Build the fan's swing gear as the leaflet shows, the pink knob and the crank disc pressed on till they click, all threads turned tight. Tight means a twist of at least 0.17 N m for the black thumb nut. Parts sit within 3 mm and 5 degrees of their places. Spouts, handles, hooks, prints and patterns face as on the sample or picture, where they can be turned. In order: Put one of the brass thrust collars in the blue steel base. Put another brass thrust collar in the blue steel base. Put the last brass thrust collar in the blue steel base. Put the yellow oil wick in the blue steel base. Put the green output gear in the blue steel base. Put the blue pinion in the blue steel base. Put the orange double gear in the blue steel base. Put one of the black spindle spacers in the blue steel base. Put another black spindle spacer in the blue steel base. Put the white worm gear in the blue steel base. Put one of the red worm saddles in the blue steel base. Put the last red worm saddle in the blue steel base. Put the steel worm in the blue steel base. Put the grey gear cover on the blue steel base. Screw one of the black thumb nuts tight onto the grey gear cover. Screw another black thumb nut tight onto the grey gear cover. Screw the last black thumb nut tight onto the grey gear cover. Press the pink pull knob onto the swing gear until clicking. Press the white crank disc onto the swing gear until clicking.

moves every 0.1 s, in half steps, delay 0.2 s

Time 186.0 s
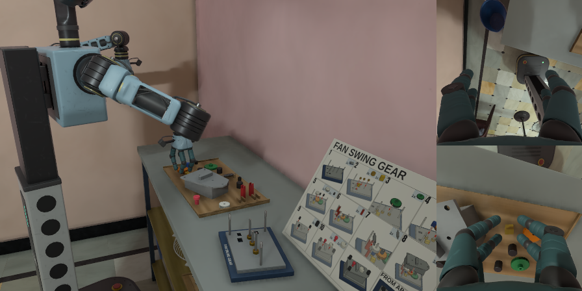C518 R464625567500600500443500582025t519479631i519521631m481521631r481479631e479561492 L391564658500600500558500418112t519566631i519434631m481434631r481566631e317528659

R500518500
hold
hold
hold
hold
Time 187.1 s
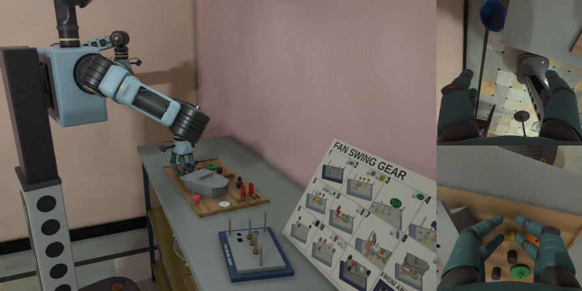C518 R464629567500600500442500581016t519483631i519516631m481517631r481484631e478562493 L391564658500600500558500418112t519566631i519434631m481434631r481566631e317528659

Rt500506500i500495500m500501500
Rt500506500i500495500r500500499
Rt500505500i500495500
Rt500504500i500495500m500499500
Rt500502499i500498499m500496499r500504499
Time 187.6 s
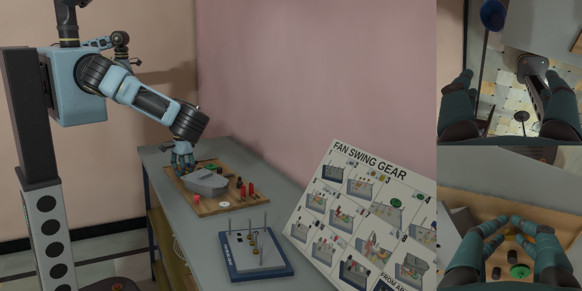C518 R464629567500600500442500581000t519493631i519509631m481517631r481484631e478562492 L391564658500600500558500418112t519566631i519434631m481434631r481566631e317528659

Rt500505497i500493496m500491497r500509497
R500498498t500503498i500496497m500494498r500506498
R499486496
R499472494
R504448479500502500500
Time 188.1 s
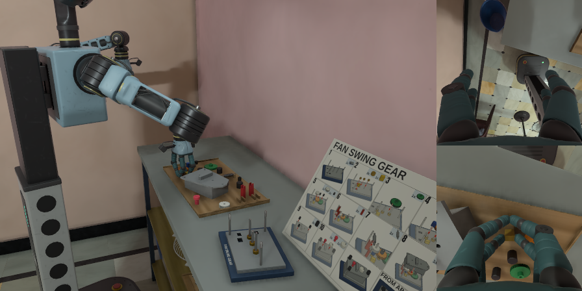C518 R464629567500600500442500581000t519495631i519507630m481516631r481485631e478562493 L391564658500600500558500418112t519566631i519434631m481434631r481566631e317528659

R513430461500504500500i500496499
R526422428500508500500
R538426402500512502500
R546438380500514500500
R550450369500516500500
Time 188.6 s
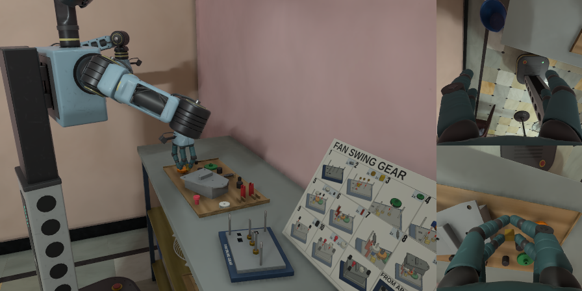C518 R466618560500600500444500583000t519495631i519508631m481516631r481485631e479557487 L391564659500600500558500418112t519566631i519434631m481434631r481566631e317528659

R551462363498516500500t500502499i500497498
R551470361498518500500
R550478359498518500500
R552482359498518500500
R552486359498516500500
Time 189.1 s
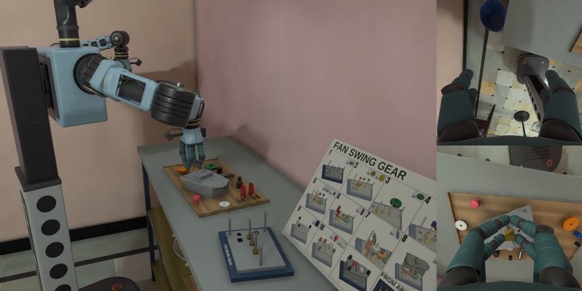C518 R476609534500600500453500589000t519495631i519508630m481516631r481485631e472542461 L391564658500600500558500418112t519566631i519434631m481434631r481566631e317528659

R552490359500516500500
R553496361500518500500e418432447
R553500361500518498500e426444462
R553504361498518498500e434456469
R552508359498518498500t500501499
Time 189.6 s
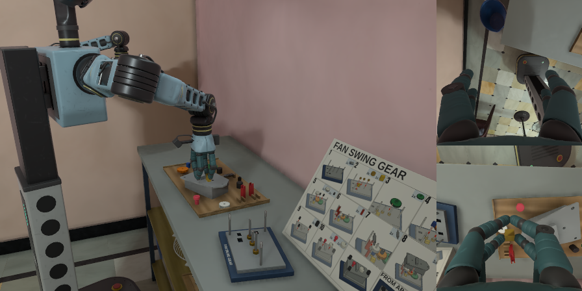C518 R487607506499600501464499593000t519495631i519508630m481516631r481485631e455525445 L391564658500600500558500418112t519566631i519434631m481434631r481566631e317528659

R552514359498516500500
R553518361498516500500
R551526361498516498500
R550534365500516498500
R545548372498516498500
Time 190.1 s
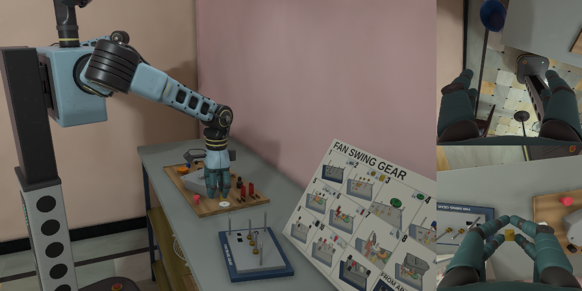C518 R498610479499600501475499597000t519494630i519508630m481516631r481485631e444518440 L391564658500600500558500418112t519566631i519434631m481434631r481566631e317528659

R541558387498514498500t500503499i500496499
R530560418498510498500
R518556450
R508538476
hold
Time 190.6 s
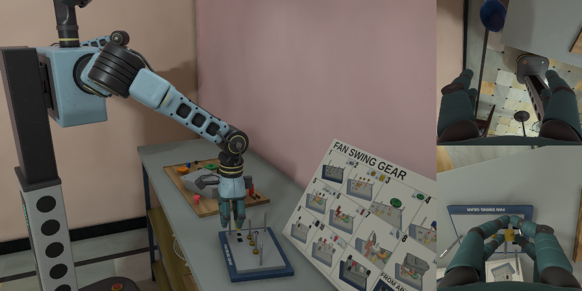C518 R506619457499600500484499599000t519494630i519507630m481516631r481485631e446520441 L392564658500600500558500418112t519566631i519434631m481434631r481566631e317528659

R498506498500502500500
Rt500502499
Ri500497498
hold
hold
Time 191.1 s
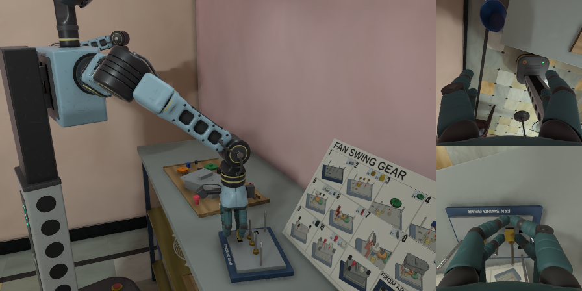C518 R507624454500600500486500599000t519494630i519507630m481516631r481485631e449522441 L392564658500600500558500418112t519566631i519434631m481434631r481566631e317528659

Ri500497499
hold
hold
R498498502
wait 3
R498502498500498500500
R498506498
R498508498
R498508498500498498500
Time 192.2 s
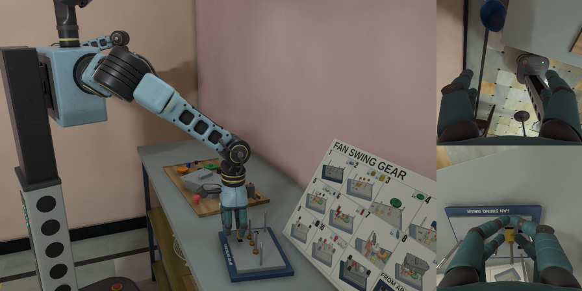C518 R508624455500600500486500599000t519495630i519508630m481516631r481485631e449522442 L392564658500600500558500418112t519566631i519434631m481434631r481566631e317528659

R498506498
R498506500i500496499
R498506500
R498506500
hold
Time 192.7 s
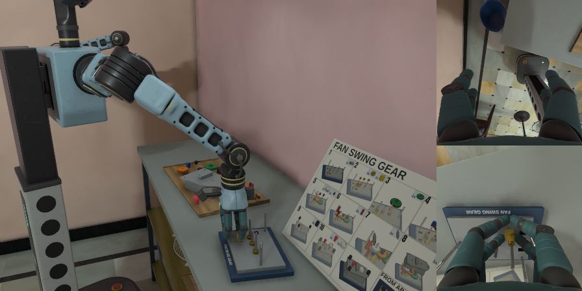C518 R508626455500600500484500599000t519495630i519508630m481516631r481485631e449522442 L392564658500600500558500418112t519566631i519434631m481434631r481566631e317528659

R498504500
hold
hold
Ri500497499
hold
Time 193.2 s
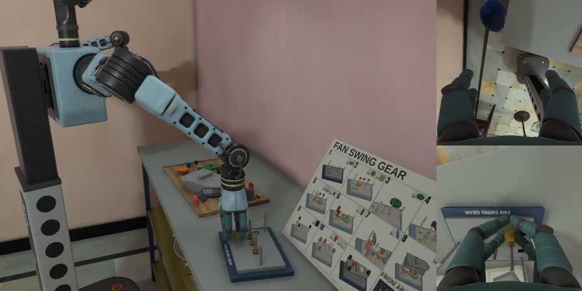C518 R508626455500600500484500599000t519494630i519507631m481516631r481485631e450523442 L391564658500600500558500418112t519566631i519434631m481434631r481566631e317528659

R498500498
R498504498
R498508498
R498508498
R498508498
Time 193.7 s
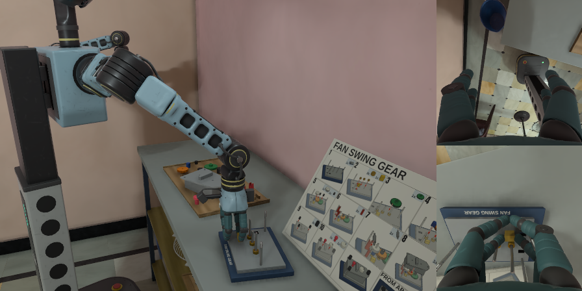C518 R508627455500600500484500599000t519494630i519508631m481516631r481485631e450523442 L391564658500600500558500418112t519566631i519434631m481434631r481566631e317528659

hold
hold
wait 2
Rt500500499i500498499m500496499r500504499
Rt500494501i500504500m500499500r500501500
Rt500489501i500510500m500502500r500497500
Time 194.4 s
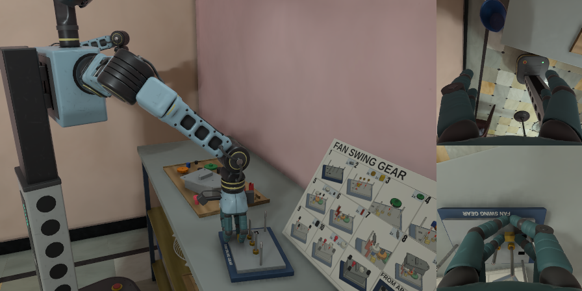C518 R508628455500600500484500599000t519494630i519508631m481516631r481485631e450523442 L391564658500600500558500418112t519566631i519434631m481434631r481566631e317528659

Rt500488501i500511501m500503500r500496500
Rm500503500r500496500
hold
R498498500t500499500i500502500m500501500r500499500
hold
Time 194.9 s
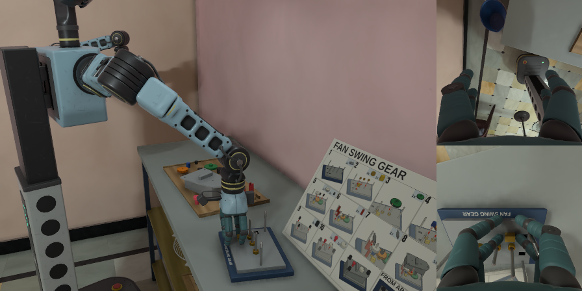C518 R508628454500600500484500599020t519481631i519518631m481519631r481481631e450524442 L392564658500600500558500418112t519566631i519434631m481434631r481566631e317528659

R498494500
R498484500
R496478501
R496478501
R498484500
R498490500
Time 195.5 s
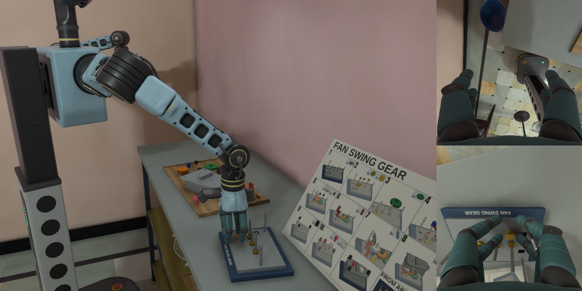C518 R507626454500600500484500599022t519481631i519519631m481519631r481481631e450523442 L392564658500600500558500418112t519566631i519434631m481434631r481566631e317528659

hold
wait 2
Rt500505500i500495500m500495500r500505500
hold
Rt500505500i500495500m500495500
Rt500505500i500495500m500495500r500505500
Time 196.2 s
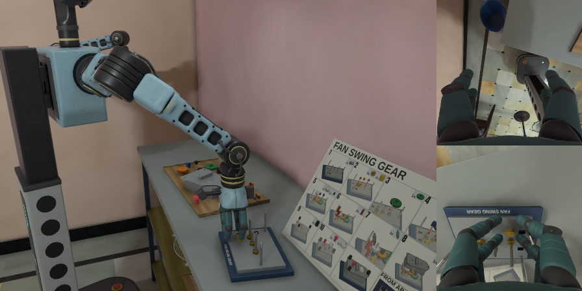C518 R507625455500600500484500599020t519482631i519518631m481519631r481482631e449522442 L392564658500600500558500418112t519566631i519434631m481434631r481566631e317528659

Rt500505500i500495500m500495500r500505500
Rt500505500i500495500m500495500r500505500
Rt500505500i500495500m500495500r500505500
R498500498t500505500i500495500m500495500r500505500
R498504498t500504500i500495500m500495500r500505500
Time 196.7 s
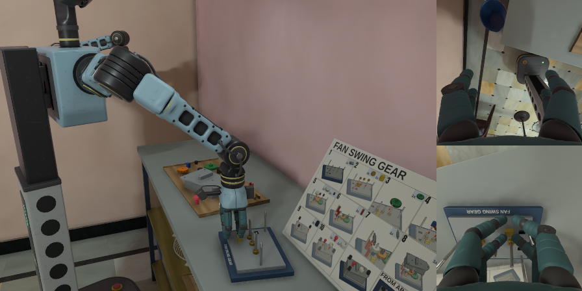C518 R507625455500600500484500599005t519489631i519511631m481512631r481488631e449522442 L392564658500600500558500418112t519566631i519434631m481434631r481566631e317528659

R498506500t500503499i500497499m500497499r500503499
R498508500t500510495i500486493m500486493r500513494
R498512500t500505498i500493497m500494497r500506498
R500512498r500505498
R498514498
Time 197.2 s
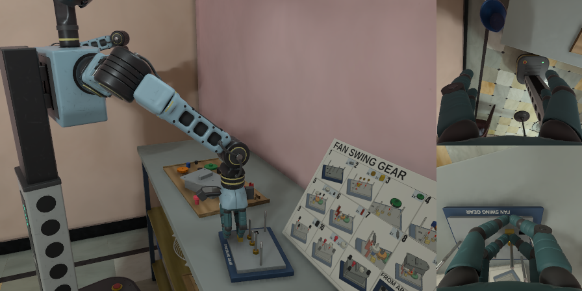C518 R507625455500600500484500599000t519495631i519507631m481506631r481494631e449522442 L391564658500600500558500418112t519566631i519434631m481434631r481566631e317528659

R500516500500500502500t500504498r500504498
Ri500494497m500496498
Rm500496499r500503499
R500514498t500503498i500495497
Rm500497499
Ri500495498r500503499
